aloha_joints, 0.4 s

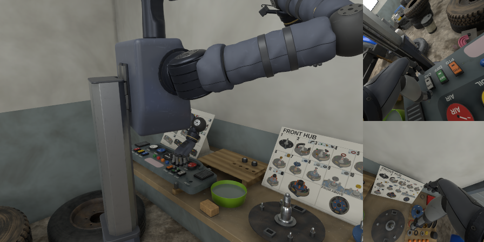R joints 109 47 -74 115 80 -97 66, 490 -166 1439, 0 0 -100, 100 0 0, 96, tips 15 -12 123, 21 106 124, 4 106 125, -13 107 122, -28 104 102. L joints 23 55 -66 112 79 -87 -115, 231 241 950, 1 1 -100, 97 26 1, 32, tips 15 -15 124, 15 -79 125, 6 -43 74, -10 -41 64, -21 -39 59. Torso joints 933. Base. Camera -215 -793 1492, 39 88 -27, 91 -41 -3
[0.407, 0.964, -1.151, 1.954, 1.371, -1.524, -2.008, 0.33, 0.015, -0.015, 0.124, 0.015, -0.079, 0.125, 0.006, -0.043, 0.074, -0.010, -0.041, 0.064, -0.021, -0.039, 0.059, 1.910, 0.823, -1.296, 2.014, 1.404, -1.701, 1.153, 1.00, 0.015, -0.012, 0.123, 0.021, 0.106, 0.124, 0.004, 0.106, 0.125, -0.013, 0.107, 0.122, -0.028, 0.104, 0.102, 0.933, 0.000, 0.000, 0.000]

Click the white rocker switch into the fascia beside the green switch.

[0.402, 0.963, -1.151, 1.947, 1.375, -1.518, -2.018, 0.08, 0.015, -0.032, 0.124, 0.015, -0.065, 0.125, 0.006, -0.043, 0.074, -0.010, -0.040, 0.066, -0.021, -0.039, 0.059, 1.911, 0.823, -1.296, 2.015, 1.404, -1.701, 1.153, 1.00, 0.015, -0.012, 0.123, 0.021, 0.106, 0.124, 0.004, 0.106, 0.125, -0.013, 0.107, 0.122, -0.028, 0.104, 0.102, 0.933, 0.000, 0.000, 0.000]
